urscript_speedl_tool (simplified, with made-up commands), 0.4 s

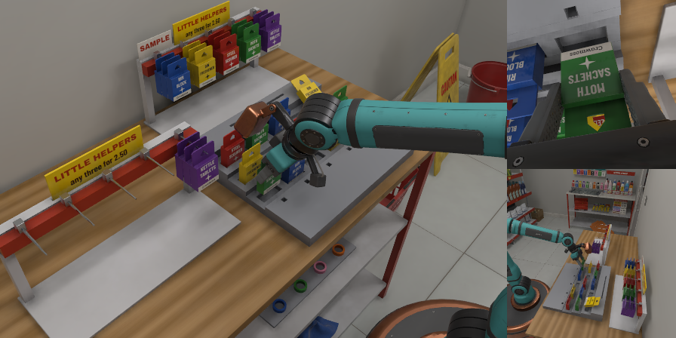R 57 759 822, -36 87 34, -69 0 -72, 57. Camera 854, 1 68 74, 100 -2 0

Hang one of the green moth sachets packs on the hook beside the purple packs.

speedl(in_tool([-0.063, 0.176, -0.075, 0.00, 0.03, 0.00]), a=5)
rq_move(128)
